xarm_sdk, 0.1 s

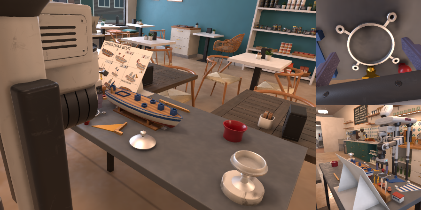R 634 452 58, -1 1 -100, 11 -99 -1, 110. Base. Camera 22 -380 502, 75 53 -40, 61 -79 8
arm.set_servo_cartesian([634.3, 451.6, 58.1, -179.6, 0.4, 6.3])
arm.set_gripper_position(850)
base.move(0.0, 0.0, 0.0)

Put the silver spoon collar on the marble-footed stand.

arm.set_servo_cartesian([623.3, 448.5, 41.1, -179.6, 0.4, 6.3])
